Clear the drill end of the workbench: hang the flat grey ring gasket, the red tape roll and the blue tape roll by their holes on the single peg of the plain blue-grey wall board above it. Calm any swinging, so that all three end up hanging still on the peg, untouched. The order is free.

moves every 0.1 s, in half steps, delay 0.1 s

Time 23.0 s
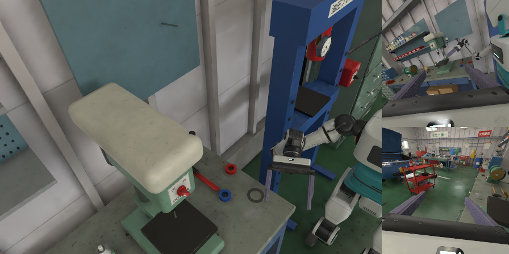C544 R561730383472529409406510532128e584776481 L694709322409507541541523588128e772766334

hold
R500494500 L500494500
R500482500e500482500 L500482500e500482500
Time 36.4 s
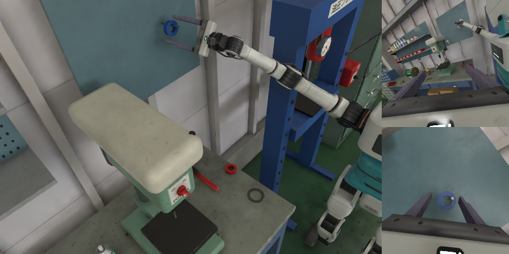C544 R468627528411486544537422550087e587683506 L694693322409507541541523588128e772750334

hold
R521496477
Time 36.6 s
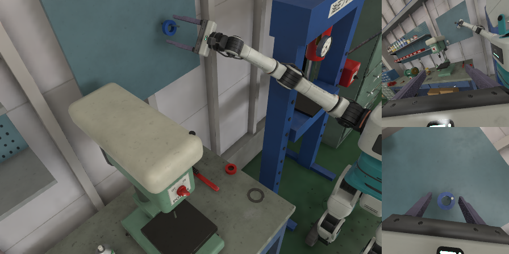C544 R468627528411486544537422550087e587683506 L694693322409507541541523588128e772750334

R543492455
R560490442
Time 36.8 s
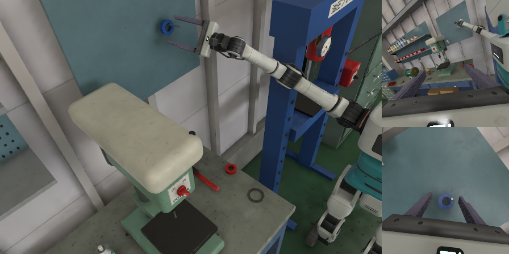C544 R471627524411486544537422550087e587683508 L694693322409507541541523588128e772750334

R565494437498502500500
R560514442494504499500e506506520
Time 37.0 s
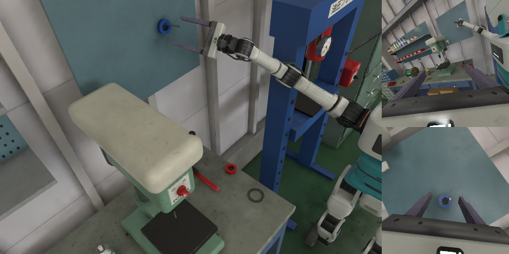C544 R478626518411486544537422550087e588685512 L694693322409507541541523588128e772750334

R549534455488508500500e504506513
R533550476484512497500
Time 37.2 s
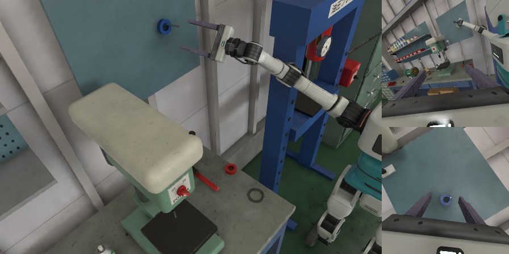C544 R484628512412487546538423552087e589686514 L694693322409507541541523588128e772750334

R518556491484512497500
R508556500484510497500
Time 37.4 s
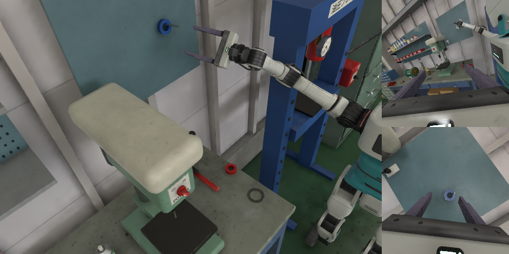C544 R487632510413490549539425554087e589687515 L694693322409507541541523588128e772750334

R506560503484510497500
R507576505480514496500
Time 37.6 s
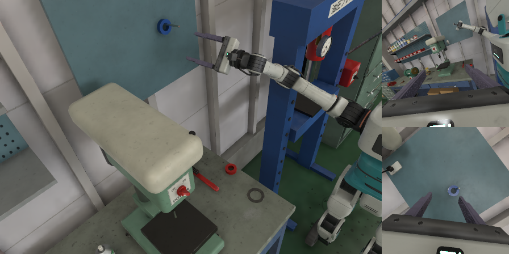C544 R488640510416495554541429557087e588689515 L694693322409507541541523588128e772750334

R509598504474518495500
R511612504470522496500e491514496
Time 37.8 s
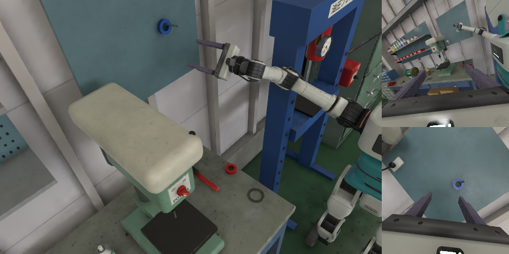C544 R489649510419500559543433561087e587691515 L694693322409507541541523588128e772750334

R511616504468522496500
R514616501469522494500
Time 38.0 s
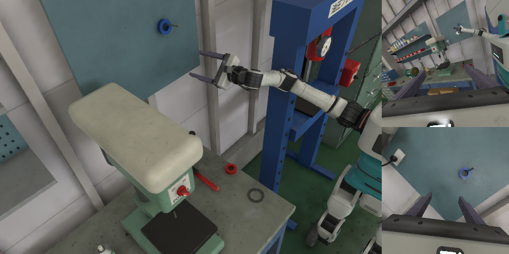C544 R490662511424508565548440564087e586693515 L694693322409507541541523588128e772750334

R517616497471522494500
R519616496471522494500
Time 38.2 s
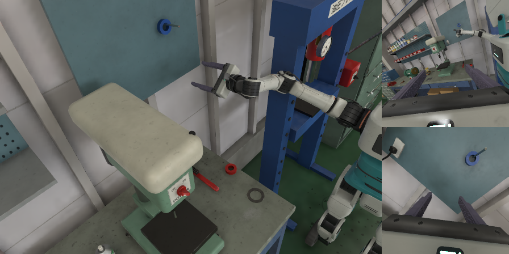C544 R492675510430518569552447567087e585695515 L694693322409507541541523588128e772750334

R519616496468520496500
R522616494468520496500
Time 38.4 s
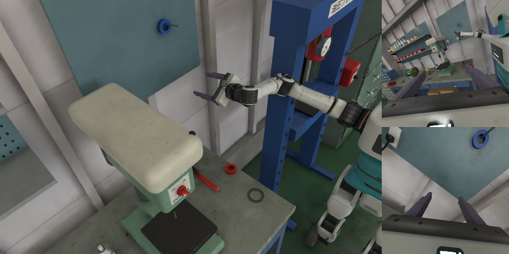C544 R494687510436527572557453568087e583697514 L694693322409507541541523588128e772750334

R522616492469522494500e494518497
R523616488469522494500e496512497
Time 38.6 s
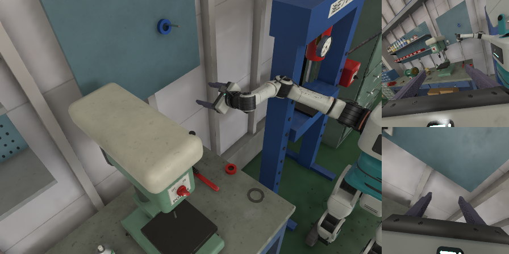C544 R497700509442536573562461568087e582700514 L694693322409507541541523588128e772750334

R525614486471520494500
R527614487471520494500
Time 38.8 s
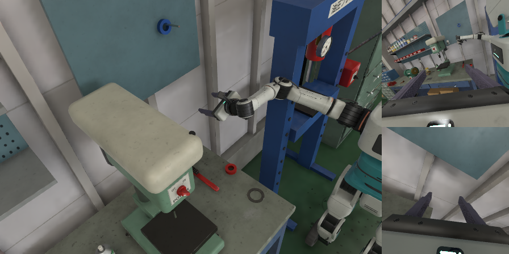C544 R499713508449545573566467567087e582702513 L694693322409507541541523588128e772750334

R527614485468520496500
R528614481470520496500
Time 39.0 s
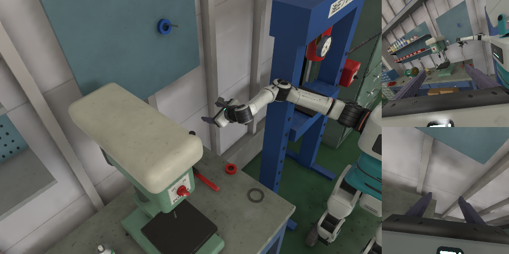C544 R502726506455554571571474565087e581705514 L694693322409507541541523588128e772750334

R528612479471520494500
R531612477471520494500
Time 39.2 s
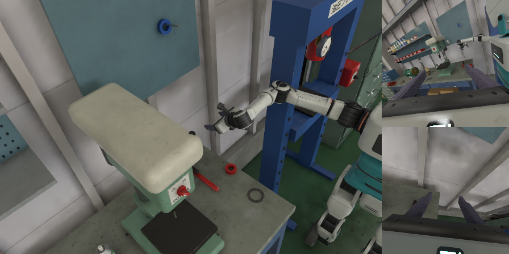C544 R506738504461562568576480562087e581708514 L694693322409507541541523588128e772750334

R531610477470520496500
R532608473470520496500
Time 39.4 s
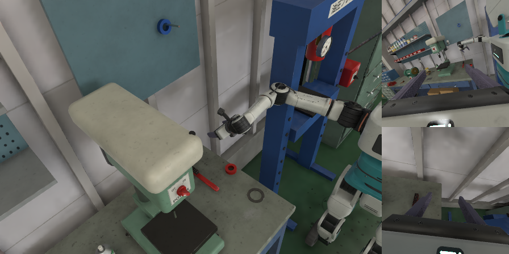C544 R509751502467570563580485558087e581710515 L694693322409507541541523588128e772750334

R534608474470520496500
R534608472470520496500e506516513
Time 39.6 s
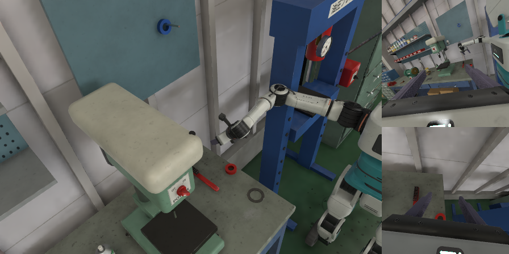C544 R513763499473577557584490553087e581713516 L694693322409507541541523588128e772750334

R534608470471520494500e506512511
R535604468471518494500
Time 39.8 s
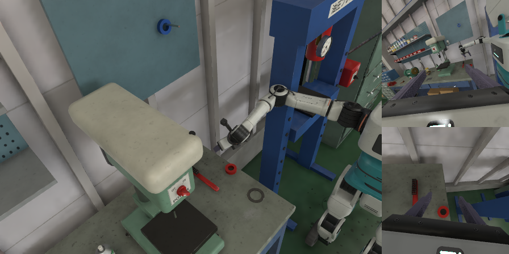C544 R516775496478583551588494547087e581715517 L694693322409507541541523588128e772750334

R535598468472516497500
R529578475478514498500
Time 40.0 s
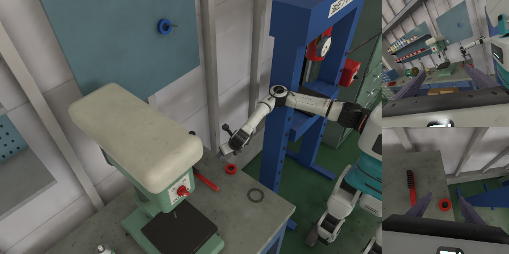C544 R520786492483589543591497542087e582717518 L694693322409507541541523588128e772751334

R522556482484510497500
R510528490
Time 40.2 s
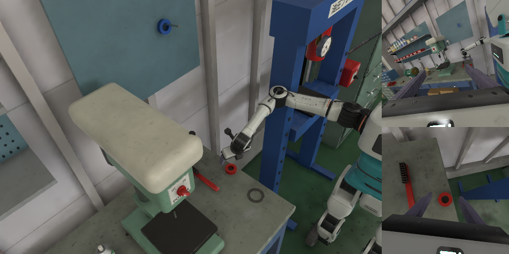C544 R523794490486592537593500537087e583719519 L694693322409507541541523588128e772750334

R503508496496502499500
hold
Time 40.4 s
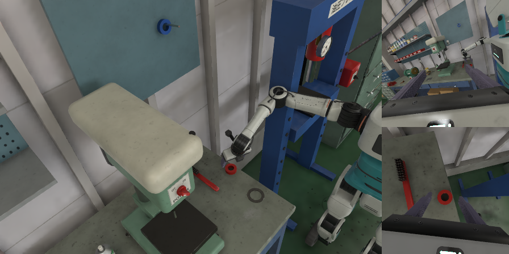C544 R524797489487593535593500536087e583719520 L694693322409507541541523588128e772750334

R500498500500500500500
R500504502
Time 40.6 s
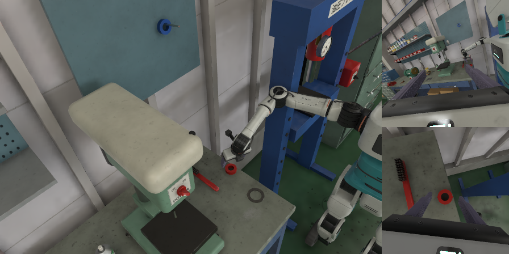C544 R524797489487593535594500535087e583719520 L694693322409507541541523588128e772750334

R497530504
R496556509
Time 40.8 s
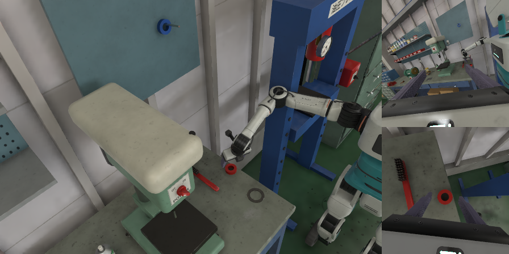C544 R524798489487593535593500536087e583720520 L694693322409507541541523588128e772750334

R496562511
R496556511
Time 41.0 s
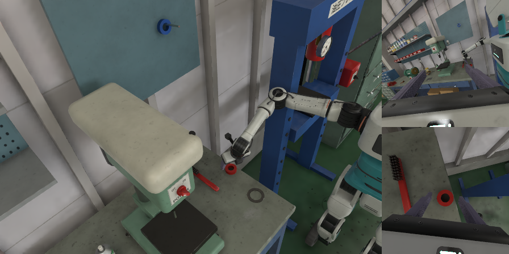C544 R524805490487593535593500535087e582721519 L694693322409507541541523588128e772750334

R499542506
R500526502
